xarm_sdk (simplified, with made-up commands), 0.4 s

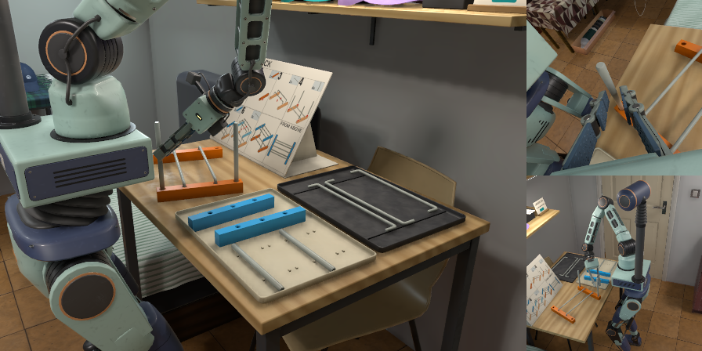R 222 136 134, -46 59 -67, 79 61 0, 24. Base. Camera -189 -873 498, 52 77 -37, 83 -56 0
arm.set_servo_cartesian([222.0, 136.5, 133.6, -179.8, -48.2, 127.4])
arm.set_gripper_position(146)
base.move(0.0, 0.0, 0.0)

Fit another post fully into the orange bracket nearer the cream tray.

arm.set_servo_cartesian([222.1, 136.5, 162.1, -179.8, -48.2, 127.5])
